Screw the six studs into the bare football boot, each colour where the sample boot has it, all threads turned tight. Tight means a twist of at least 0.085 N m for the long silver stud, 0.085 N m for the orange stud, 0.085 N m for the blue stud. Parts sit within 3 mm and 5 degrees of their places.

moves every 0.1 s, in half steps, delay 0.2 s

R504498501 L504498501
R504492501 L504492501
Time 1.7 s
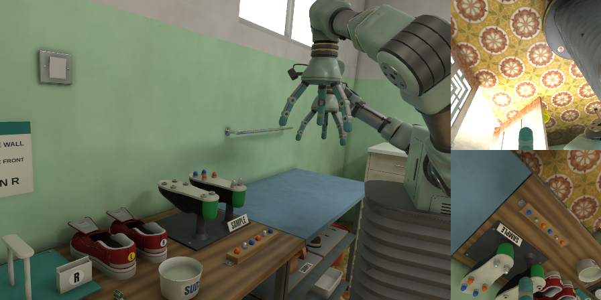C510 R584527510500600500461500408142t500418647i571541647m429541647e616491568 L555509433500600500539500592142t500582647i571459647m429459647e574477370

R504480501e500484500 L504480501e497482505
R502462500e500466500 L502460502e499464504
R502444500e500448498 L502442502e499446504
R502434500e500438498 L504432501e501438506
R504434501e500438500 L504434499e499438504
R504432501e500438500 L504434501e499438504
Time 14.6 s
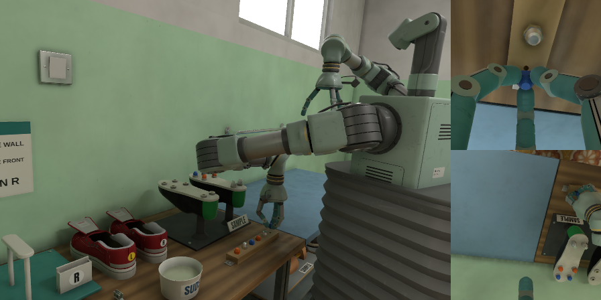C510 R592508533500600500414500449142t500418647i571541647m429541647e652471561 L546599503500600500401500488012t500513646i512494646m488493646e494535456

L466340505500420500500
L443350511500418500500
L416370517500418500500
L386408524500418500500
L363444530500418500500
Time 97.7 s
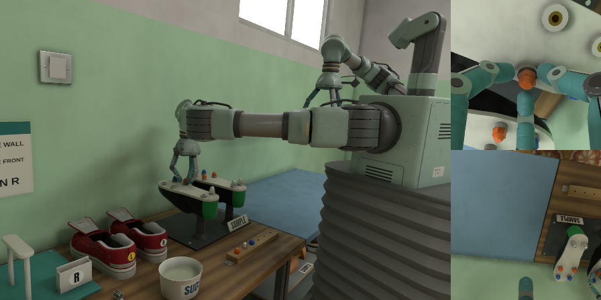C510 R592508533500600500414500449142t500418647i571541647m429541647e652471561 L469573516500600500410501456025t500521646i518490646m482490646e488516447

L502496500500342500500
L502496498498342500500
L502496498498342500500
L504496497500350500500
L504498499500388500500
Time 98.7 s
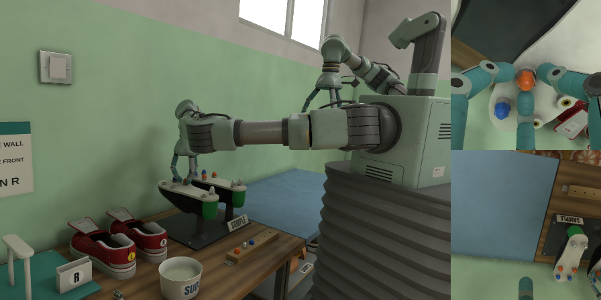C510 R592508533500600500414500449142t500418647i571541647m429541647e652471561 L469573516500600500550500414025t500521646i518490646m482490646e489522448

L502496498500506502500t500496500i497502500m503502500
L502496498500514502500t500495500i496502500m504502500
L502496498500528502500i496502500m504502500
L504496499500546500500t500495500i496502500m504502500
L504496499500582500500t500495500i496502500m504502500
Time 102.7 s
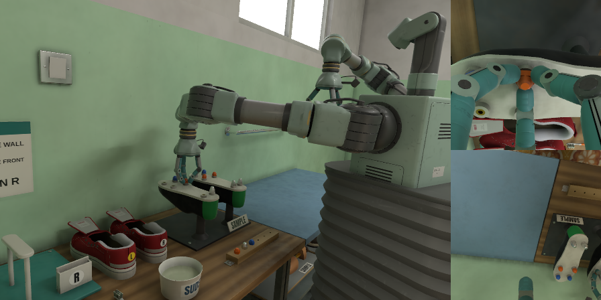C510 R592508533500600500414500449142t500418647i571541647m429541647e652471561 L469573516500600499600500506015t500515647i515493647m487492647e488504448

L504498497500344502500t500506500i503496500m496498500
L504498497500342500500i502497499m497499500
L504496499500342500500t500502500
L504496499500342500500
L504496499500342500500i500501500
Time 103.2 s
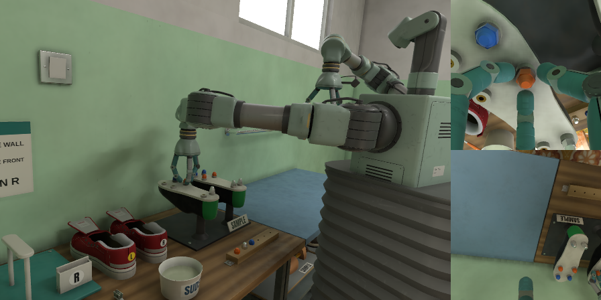C510 R592508533500600500414500449142t500418647i571541647m429541647e652471561 L469573516500600500547500588025t500521647i518489646m483490647e488507448

L504496499500342500500
L504498499500342500500
L504498499500340500500
L502498500498340502500
L504496499498340500500
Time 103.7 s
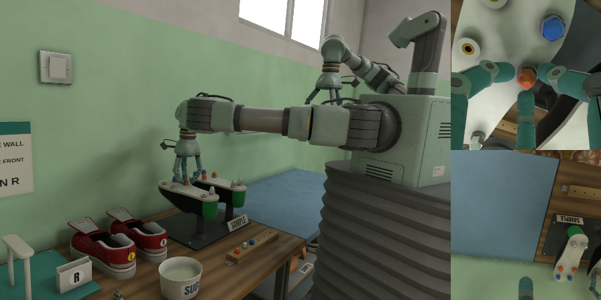C510 R592508533500600500414500449142t500418647i571541647m429541647e652471561 L469573516501600500438500578025t500521647i518490646m482490647e488510447

L504496499500342500500
L504496499500350500500
L504496497500388500500
hold
hold
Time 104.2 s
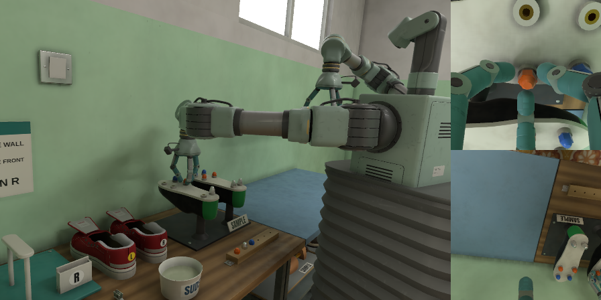C510 R592508533500600500414500449142t500418647i571541647m429541647e652471561 L469573516501600500400501500025t500521647i518490646m482490647e488514447

hold
hold
hold
L502498500500506502500t500495500i497501500m504502500
L502498502500514502500t500494500i496502500
L504498501500528500500m504503500
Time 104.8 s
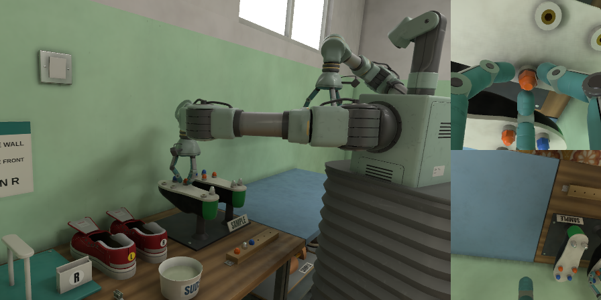C510 R592508533500600500414500449142t500418647i571541647m429541647e652471561 L469573516501600500401501488024t500520647i518490646m483490647e488514447

L504496499500546500500t500499500i496502500m504503500
L504496499500576500500i496502500m504503500
L504496499500606500500i496502500m505502500
L504496497500628500500i496502500m500499499
L504496497500640500500t500494498i496503498m506502497
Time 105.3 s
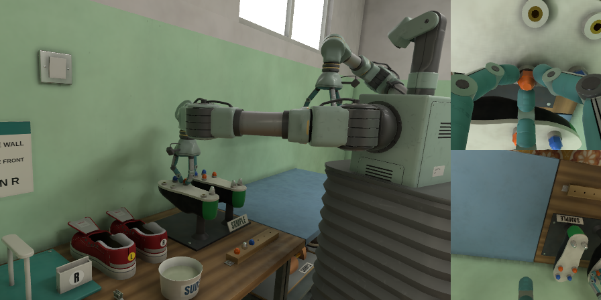C510 R592508533500600500414500449142t500418647i571541647m429541647e652471561 L469573516501600500403500524014t500517647i513493647m487494647e488513448

L504498497500644500500t500487494i488508492m514507491
L502498498500646500500t500481490i480512486m522512486
L502496498500646500500t500481489i479513484m523513484
L504496497502646500500i480513485m522512485
L504494499502646500500t500482490
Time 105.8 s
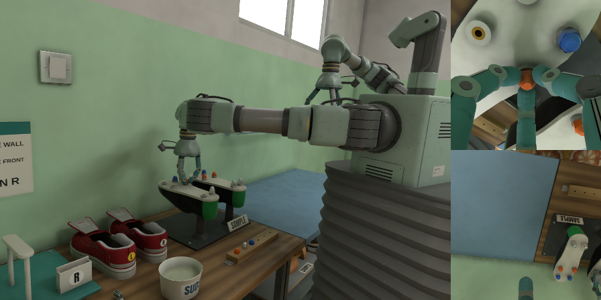C510 R592508533500600500414500449142t500418647i571541647m429541647e652471561 L469574516500600499463501593011t500515646i511493646m489494646e488509448

L504494499500646500500
L504494499500646500500
L504494499500642500500
L504494499500622500500
L504494499500598500500
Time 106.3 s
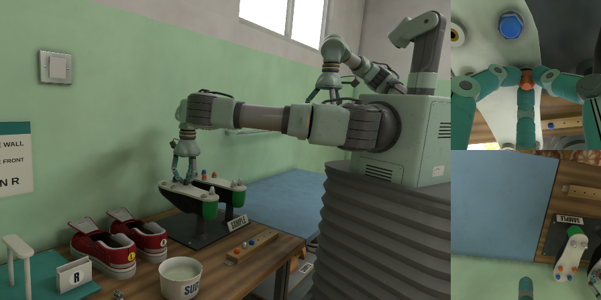C510 R592508533500600500414500449142t500418647i571541647m429541647e652471561 L468574516500600499547501588010t500515646i511493646m489494646e488506448

L504494499500578500500
L504494499500566500500
L504494499500562500500
L504494499500560500500
L506494499500560500500t500484492i482513487m519512488
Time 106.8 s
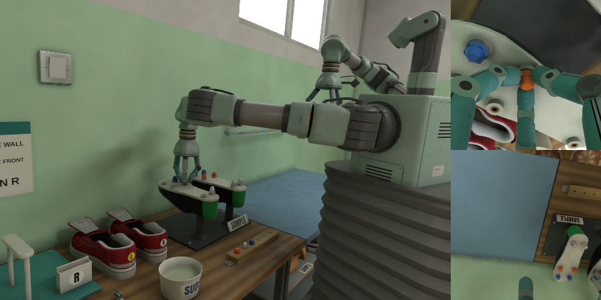C510 R592508533500600500414500449142t500418647i571541647m429541647e652471561 L468574516500600499591501541011t500515646i511493646m489494646e488505448

L506494499500560500500t500482490i480514485m521513485
L506494499500550500500m522512485
L506494497500538500500i481516486
L506494497500528500500i482516486m523511485
L506494497500522500500
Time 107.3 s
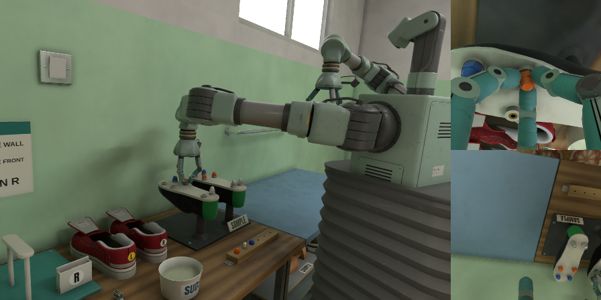C510 R592508533500600500414500449142t500418647i571541647m429541647e653471561 L468574516500600499600500506011t500514646i509491645m487496646e488504449

L506494497500520500500i483517486m524510485
L504496497500494500500
hold
hold
Lt500482491i483518486m524509485
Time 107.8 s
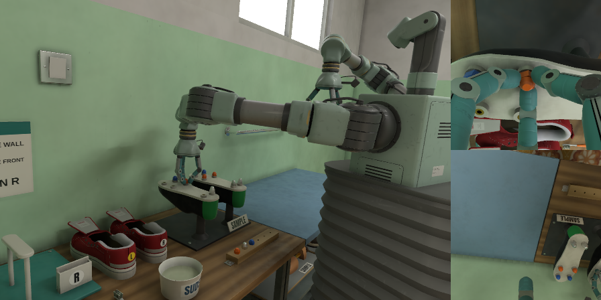C510 R592508533500600500414500449142t500418647i571541647m429541647e653471561 L468574516500600499600500498011t500515646i509492646m487496646e488504449

hold
L504494499t500491496i491509494m513505494
L506492499t500500499i499500500m500501500
L508478497502474500500t500501500i501499500m499500500
L513458492502430500500t500503500i502499500m498499500
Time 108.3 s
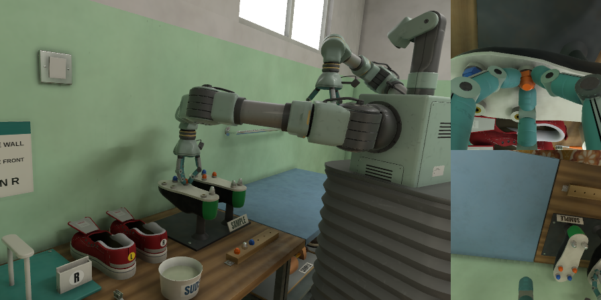C510 R592508533500600500414500449142t500418647i571541647m429541647e652471561 L468573516500600499600500502012t500515647i510492646m487495647e488504449

L533448481502392500500t500504500i503499499m497499499
L561454462500372500500i504499500m496498500e489500457
L587468448500368500500i504499500m496497500
L605482435498370500500t500501500i504500500m498497500
L616490429498370500500i503500500m499497500
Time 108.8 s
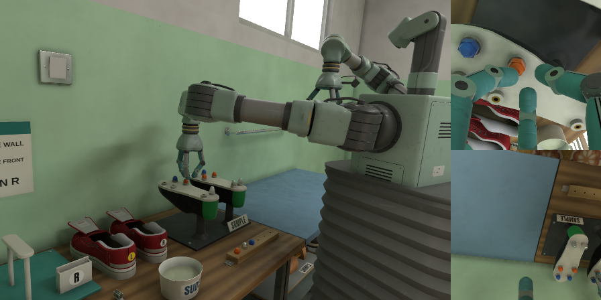C510 R592508533500600500414500449142t500418647i571541647m429541647e652471561 L474567513500600500585500553020t500519646i514490646m484493647e487503442

L624496426498372500500
L626498424500370500500
L628498423500370500500
L628502423500370500500
L626504424500372500500
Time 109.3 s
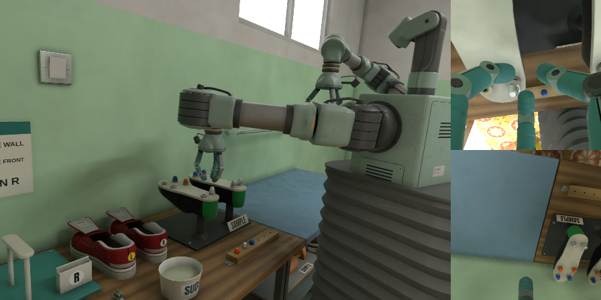C510 R592508533500600500414500449142t500418647i571541647m429541647e652471561 L498566498500600500507500600024t500520646i517490646m482490647e485507429

L618524427500370500500
L607552435500368498500
L592584443500366498500
L574616454500360498500
L555638465500354498500
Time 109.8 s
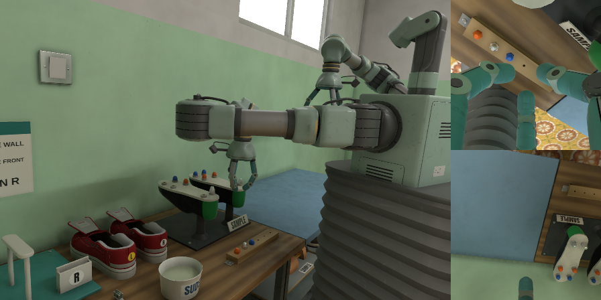C510 R592508533500600500414500449142t500418647i571541647m429541647e652471561 L518571486500600500435500576024t500520646i517490646m482490647e485515424

L539642476500348500500
L528630483500350500500e519592491
L518602487500388500500
L513574492500432500500
L507542495
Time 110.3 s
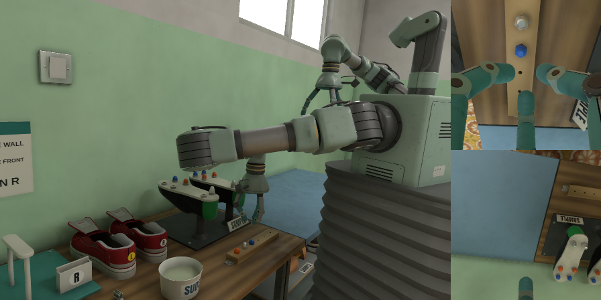C510 R592508533500600500414500449142t500418647i571541647m429541647e652471561 L528598480501600500402500483024t500520646i517490646m482490647e488533422

L506520497
hold
hold
hold
hold
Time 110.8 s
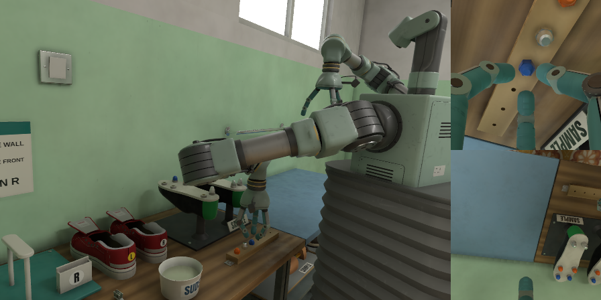C510 R592508533500600500414500449142t500418647i571541647m429541647e652471561 L528604479501600500405501470024t500520646i517490646m482490647e489537422

L502512500
L504528499
L504534499
L502530500
hold
L502508500
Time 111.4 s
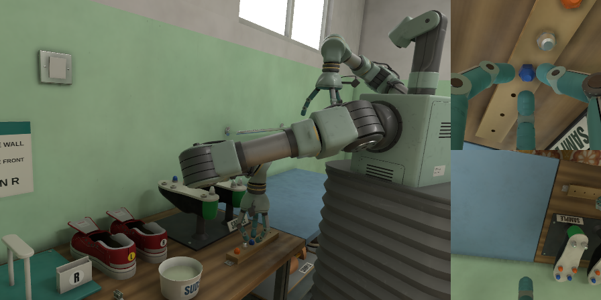C510 R592508533500600500414500449142t500418647i571541647m429541647e652471561 L529609479501600500405501470024t500520646i517490646m482490647e490539422

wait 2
Lt500501500
hold
Lt500496500i497502500m503502500
Lm504502500
Lt500495500
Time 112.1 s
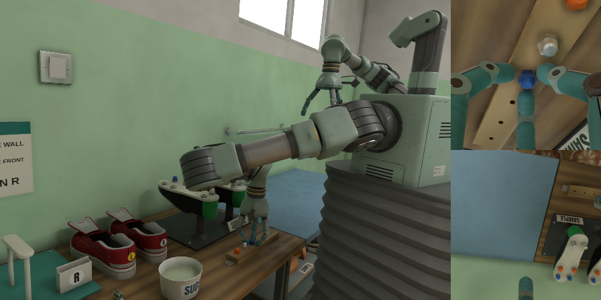C510 R592508533500600500414500449142t500418647i571541647m429541647e652471561 L528610479501600500405501470024t500520646i517490646m483490646e490540421

Lt500495500i496502500m504502500
Lt500495500i497502500m504502500
Lt500499500i497502500m504502500
Lt500499500i500501500m501501500
Lt500496498i496503498m505503497
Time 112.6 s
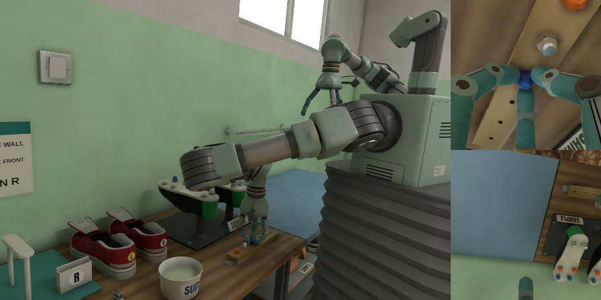C510 R592508533500600500414500449142t500418647i571541647m429541647e652471561 L528610479500600500405500470014t500514647i513492647m487492647e490540421

Lt500492496i492505495m509505495
Lt500490495i489506494m511506494
hold
hold
hold
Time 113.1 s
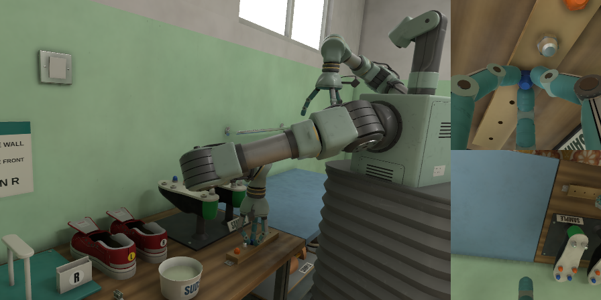C510 R592508533500600500414500449142t500418647i571541647m429541647e652471561 L528610479501600500405500470012t500514646i512493646m488493646e490540421

Lm510506494
L502496500
L504486499
L502472500500498500500
L502444500500484500500
L500414500500466500500
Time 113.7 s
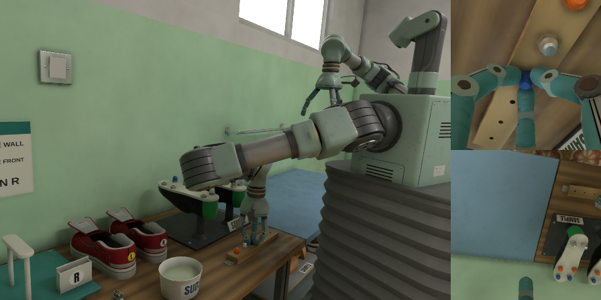C510 R592508533500600500414500449142t500418647i571541647m429541647e652471561 L528608479501600500405501469012t500514646i512493646m488493646e490539422

L494380503500446500500
L487352506500430502500
L475336510500422502500
L462334516500418500500
L434354529500418500500
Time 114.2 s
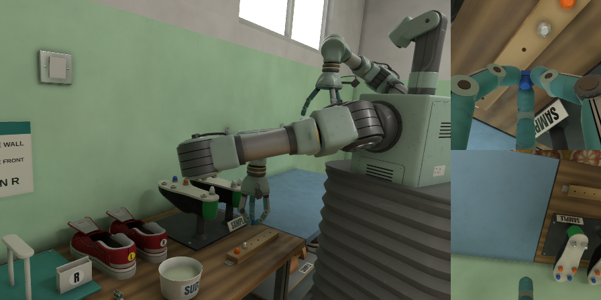C510 R592508533500600500414500449142t500418647i571541647m429541647e652471561 L526587480500600500420500439012t500514646i512493646m488493646e487531422

L405380541500418498500
L377420554500418500500
L358454561500418500500
L346480565500416500500
L340492566500418500500
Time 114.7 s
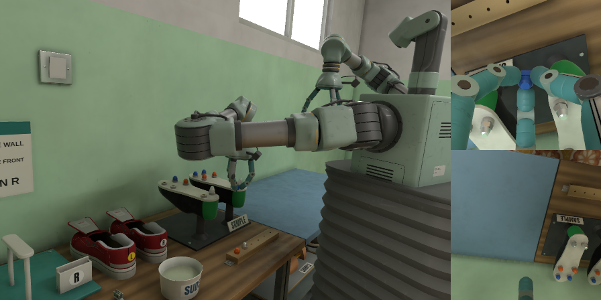C510 R592508533500600500414500449142t500418647i571541647m429541647e652471561 L505565490501600500470500405012t500514646i512493646m488493646e485521423

L339498568500418502500
L339498568500418502500
L343498567501418504500
L346498565501418504500
L359500559499420504500
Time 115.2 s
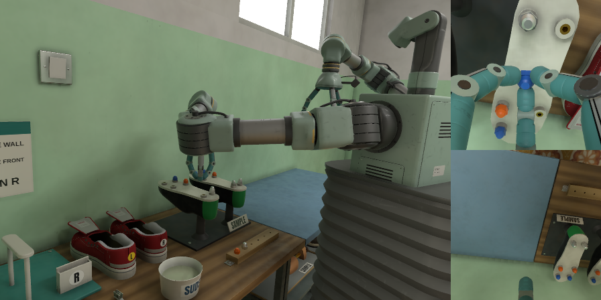C510 R592508533500600500414500449142t500418647i571541647m429541647e652471561 L473565503501600501525500403012t500514646i512493646m488493646e486520433

L375500552498420502500
L403500540498418502500
L431498527499420504500m509507495
L460498516501440504500
L481498507501464504500
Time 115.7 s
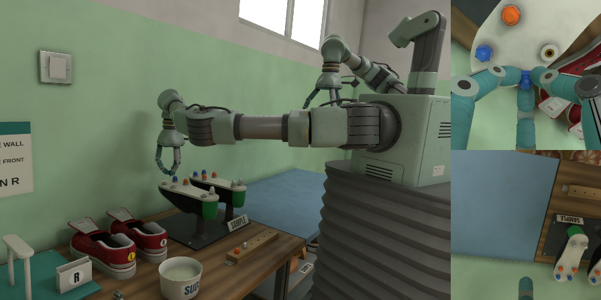C510 R592508533500600500414500449142t500418647i571541647m429541647e652471561 L453565512502600500568499427012t500514646i512493646m488493646e489517452

hold
hold
hold
hold
L506512499500496500500
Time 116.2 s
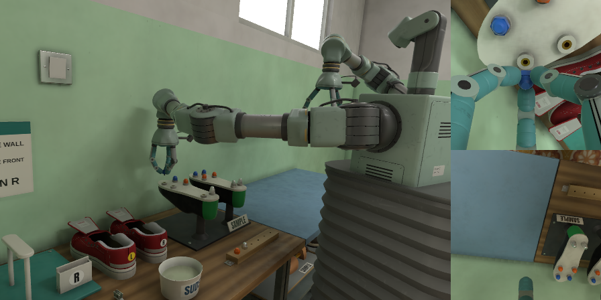C510 R592508533500600500414500449142t500418647i571541647m429541647e652471561 L450565513500600500579500438012t500514646i512493646m488493646e490516455

L506526499500490500500
L506532499500486500500
L504530499500486500500
L504520499500490502500
L504514499
L504508497500502500500
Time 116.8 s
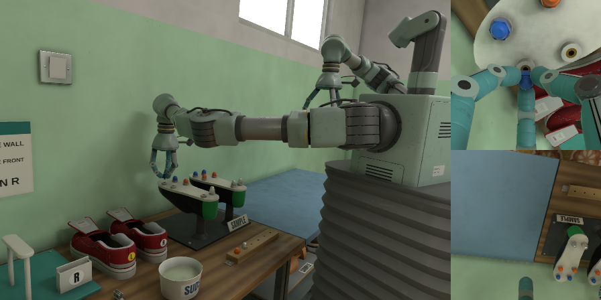C510 R592508533500600500414500449142t500418647i571541647m429541647e652471561 L450570513500600500583500444012t500514646i512493646m488493646e491520455

L504504497500518500500
L504502499500556500500
L506498499500598500500e501484506
L506498499500630500500
L506498499500646500500i493507495m511505494
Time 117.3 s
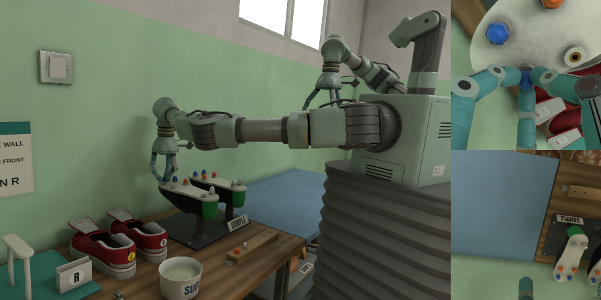C510 R592508533500600500414500449142t500418647i571541647m429541647e652471561 L450572513500600500574500433011t500514646i511493646m487494646e491520455

L506498499500652500500
L506498499500654500500
L506498499500654500500
L506498499500654500500i494506496m512504494
L506498499500654500500
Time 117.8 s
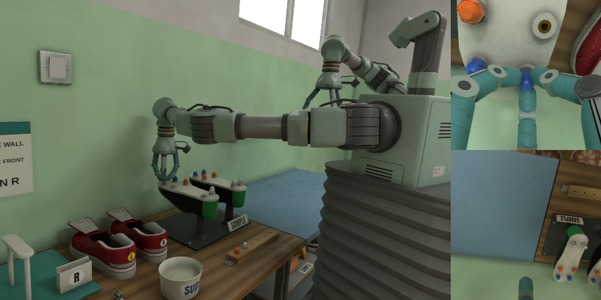C510 R592508533500600500414500449142t500418647i571541647m429541647e652471561 L450572513500600500487500401011t500514646i511493645m487494646e490516454

L506498499500654500500
L506498499500656500500
L506498497500656500500
L506498497500656500500
L508498497500656500500
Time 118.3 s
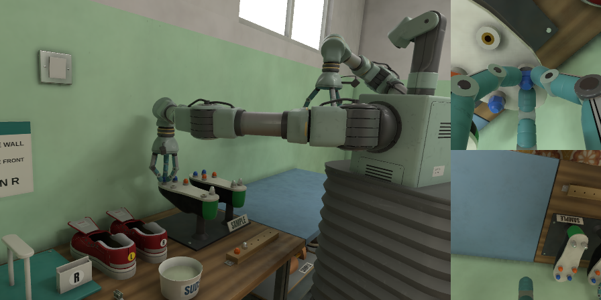C510 R592508533500600500414500449142t500418647i571541647m429541647e652471561 L450572513500600500408500460012t500514646i512494645m487494646e490513454

L506498497500654500500
L506498497500654500500
L506498497500654500500
L506498497500656500500
L506498497500656498500
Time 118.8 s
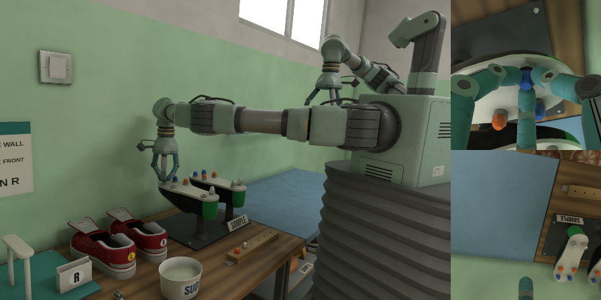C510 R592508533500600500414500449142t500418647i571541647m429541647e653471561 L450572513500600500419500559012t500514646i512494645m488494646e490511454

L506498497500656500500m510504495
L506498497500656500500
L506498497500654500500
L504498497500654500500
L504498497500654500500
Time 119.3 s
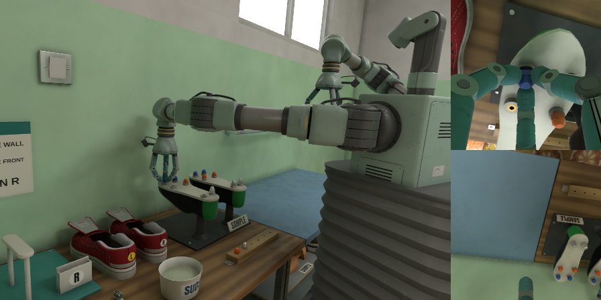C510 R592508533500600500414500449142t500418647i571541647m429541647e652471561 L450572513500600500509500600012t500514646i513494645m488493646e490509454

L504498497500656500500
L504498497500656500500
L504498499500656500500
L504498499500648500500t500491496i490505496m508506496
L504498499500610500500
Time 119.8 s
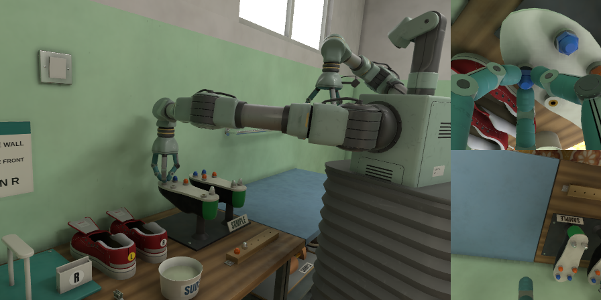C510 R592508533500600500414500449142t500418647i571541647m429541647e652471561 L450572513500600500594500534012t500514646i513494645m489493646e490507454

hold
hold
L504498497i492506496m510506495
hold
hold
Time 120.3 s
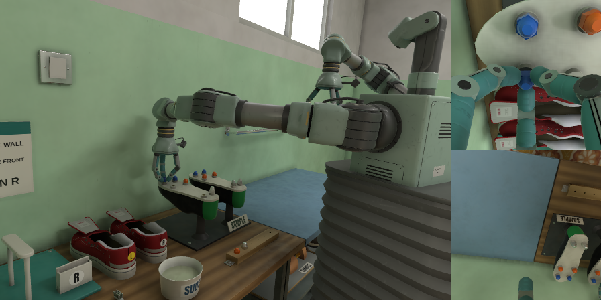C510 R592508533500600500414500449142t500418647i571541647m429541647e652471561 L450572513500600500599500487012t500513646i512493646m487493646e490506455

L504498497500492500500t500493497i494505497m508504496
L504498497500478500500t500498499i498502499m503501499
L504498497500440500500t500501500i501500500m499500500
L506498497500400500500t500502500i502499500m498499500
L506498497500368500500t500503500i502498500m497499500
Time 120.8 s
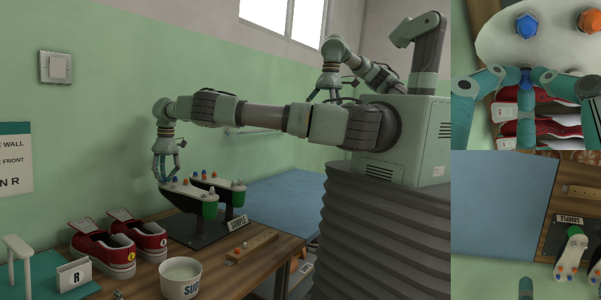C510 R592508533500600500414500449142t500418647i571541647m429541647e652471561 L450572513500600500600500496013t500514647i513493646m487492647e490506455

L506498497498352500500t500504500i503497500m496498500
L504496497498348502500m496499500
L504496497498346502500i502497500
L506494499500344502500t500502500i501499500m499499500e501516508
L506496497500344500500
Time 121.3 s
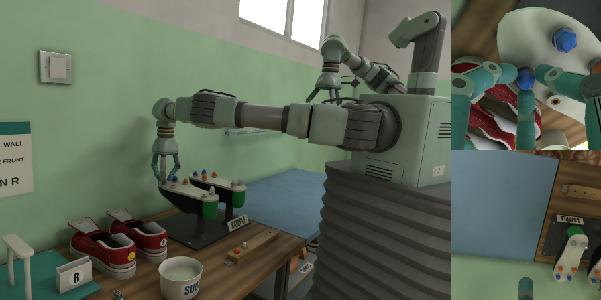C510 R592508533500600500414500449142t500418647i571541647m429541647e652471561 L450573513500600499570500571022t500519647i516491646m483491647e490507455

L506496499500344500500
L504498497500344500500
L504496499500344500500
L504496499500344502500i501500500
L506496499500344500500
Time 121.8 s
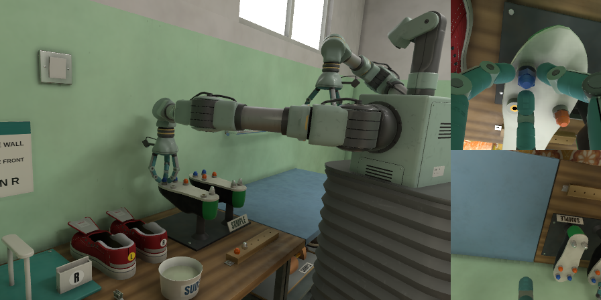C510 R592508533500600500414500449142t500418647i571541647m429541647e652471561 L450573513500600500474500597024t500520647i517490646m483490647e490510454

L506496499500346500500
L504496499500346500500
L504496499498344500500
L504496499498344500500
L504496499500344500500
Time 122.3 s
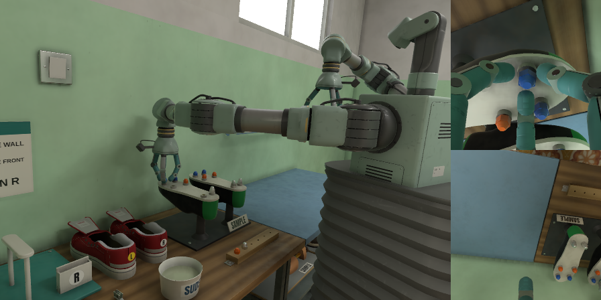C510 R592508533500600500414500449142t500418647i571541647m429541647e652471561 L450572513501600500404500527025t500520647i518490646m483490647e490512454

L504496499500344500500
L504496497500344500500e504518512
L504496497500344500500
L504498497500344500500
L504498499500346500500
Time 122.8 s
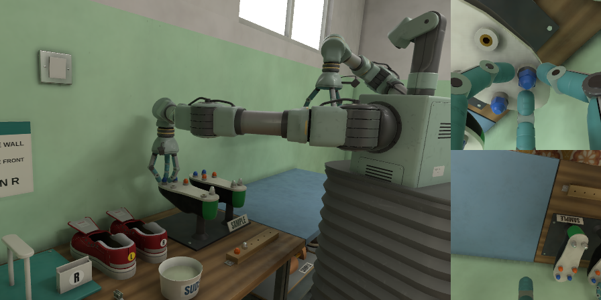C510 R592508533500600500414500449142t500418647i571541647m429541647e652471561 L450572513501600500435501424025t500520647i518490646m483490647e490514454

L504496497498346500500
L504496499498346500500
L504496499500352500500
L504496497500390500500
L504498497500434502500
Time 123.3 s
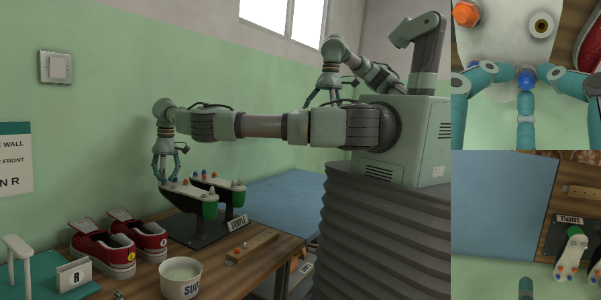C510 R592508533500600500414500449142t500418647i571541647m429541647e652471561 L450572513500600500522500402025t500520647i518490646m483490647e490517455

L504496497
hold
hold
hold
L504496497500506500500t500496500i497502500m504502500
